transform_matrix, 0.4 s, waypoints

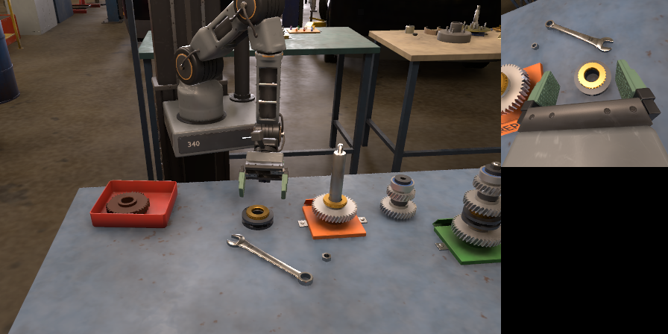R 466 74 74, 84 -34 -41, -37 -93 0, 94. Base. Camera 1355 -216 636, -85 25 -47, 28 96 0
matrix: 0.385 -0.372 0.845 0.466 -0.153 -0.928 -0.339 0.074 0.910 0.001 -0.414 0.074; gripper: 0.094
base: 0.000 0.000 0.000

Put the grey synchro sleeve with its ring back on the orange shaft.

matrix: 0.377 -0.384 0.843 0.466 -0.156 -0.923 -0.351 0.064 0.913 0.001 -0.407 0.057
